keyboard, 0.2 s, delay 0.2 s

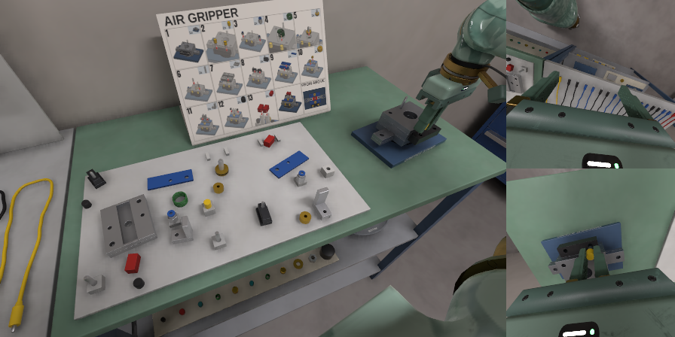R 389 361 449, -2 100 1, -88 -1 -47, 13. L -446 188 -118, 0 100 0, -88 0 -48, 110. Base. Head -29 49. Camera 1312, 0 75 66, 100 0 0

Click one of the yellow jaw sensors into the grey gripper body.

R> d1 f1 s3 x13
